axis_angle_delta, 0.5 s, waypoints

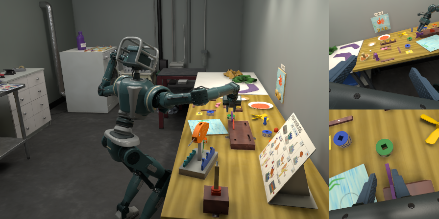R 472 -412 96, 38 38 -85, 71 -71 0, 32. L 253 327 341, 69 -67 -27, -71 -55 -44, 110. Base. Camera -905 -1604 709, 55 77 -32, 81 -59 -3

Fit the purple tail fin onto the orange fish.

right position: 0.1 -1.2 -5.0; rotation: 0.10 0.14 -0.98 0.3
left position: 0.0 0.0 0.0
base: 0.0 0.0 0.0
